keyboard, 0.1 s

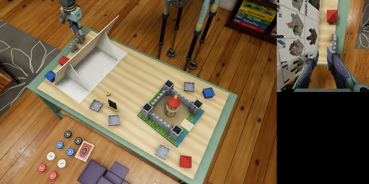R -328 809 820, 1 100 0, -87 0 50, 25. Base. Camera 985, 0 88 48, 100 0 0

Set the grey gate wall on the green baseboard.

> a11 f17 w10
